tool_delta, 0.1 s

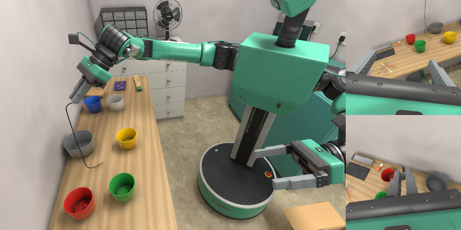R -293 329 467, -59 64 -48, -64 -1 77, 11. L 220 370 253, -96 27 0, 11 38 92, 110. Camera 693, 0 65 76, 100 0 0

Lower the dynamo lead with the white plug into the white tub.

R517500486500500500489 L500500500
